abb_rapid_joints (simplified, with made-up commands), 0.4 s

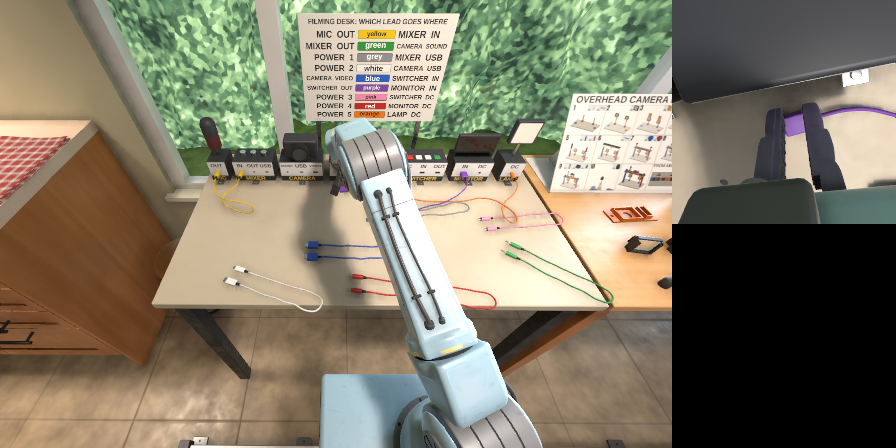R joints -22 59 -14 66 0 40 -1, 768 167 847, 38 0 -92, -1 -100 0, 15. Torso joints 484. Base. Head 0 49. Camera 18 185 1469, 66 0 -75, 0 -100 0
MoveAbsJ [-21.8,59.3,-14.4,65.7,0.0,39.8,-0.5], v10, fine, tool0;
g_MoveTo 14.5;
Set_torso [483.8];
Set_base [0.0,0.0,0.0];
Set_head [0.1,48.8];

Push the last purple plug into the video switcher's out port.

MoveAbsJ [-21.9,61.4,-14.3,67.5,2.2,31.4,2.2], v80, fine, tool0;
Set_base [0.0,0.2,0.0];
Set_head [0.0,48.8];
